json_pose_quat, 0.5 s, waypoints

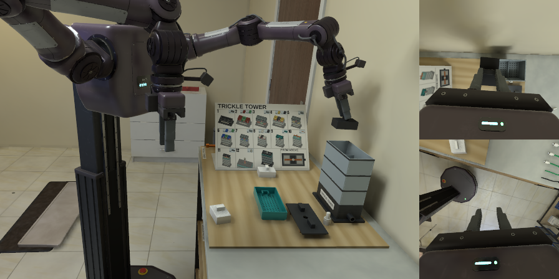R 383 -259 336, -1 -1 -100, 77 -64 0, 34. L 708 310 335, 36 20 -91, 47 -88 -1, 27. Base. Camera 765 -803 584, -42 84 -34, 88 46 5
{"right": {"position": [0.383, -0.259, 0.336], "rotation": [0.002, 0.905, 0.425, -0.004], "gripper": 0.034}, "left": {"position": [0.708, 0.310, 0.335], "rotation": [0.053, -0.949, -0.235, -0.202], "gripper": 0.027}, "base": [0.000, 0.000, 0.000]}

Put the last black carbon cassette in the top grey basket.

{"right": {"position": [0.383, -0.260, 0.336], "rotation": [0.001, 0.905, 0.425, -0.004]}, "left": {"position": [0.739, 0.257, 0.293], "rotation": [0.058, -0.943, -0.257, -0.203], "gripper": 0.000}}
